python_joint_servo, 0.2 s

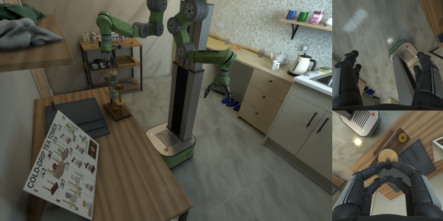R joints -20 5 76 31 121 147 98, 538 -35 358, 1 0 -100, 73 68 0, 12, tips 18 -12 147, 18 16 147, -18 7 144, -18 -4 144. L joints 96 -54 77 82 49 -133 86, 54 464 237, 0 0 -100, 67 -74 0, 126, tips 18 74 147, 18 -74 147, -18 -74 147, -18 74 147. Torso joints 847. Base. Camera 926 1041 791, -52 -64 -57, -80 59 7
right.servo_j([-0.342, 0.088, 1.331, 0.546, 2.108, 2.557, 1.704])
right.gripper.move(0.012)
right.move_thumb(0.018, -0.012, 0.147)
right.move_index(0.018, 0.016, 0.147)
right.move_middle(-0.018, 0.007, 0.144)
right.move_ring(-0.018, -0.004, 0.144)
left.servo_j([1.674, -0.935, 1.338, 1.434, 0.858, -2.326, 1.493])
left.gripper.move(0.126)
left.move_thumb(0.018, 0.074, 0.147)
left.move_index(0.018, -0.074, 0.147)
left.move_middle(-0.018, -0.074, 0.147)
left.move_ring(-0.018, 0.074, 0.147)
torso.move(0.847)
base.move(0.000, 0.000, 0.000)

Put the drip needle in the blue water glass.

right.servo_j([-0.342, 0.086, 1.312, 0.561, 2.120, 2.543, 1.715])
right.gripper.move(0.000)
right.move_thumb(0.018, 0.000, 0.142)
right.move_index(0.018, -0.002, 0.139)
right.move_middle(-0.018, -0.002, 0.139)
right.move_ring(-0.018, 0.005, 0.139)
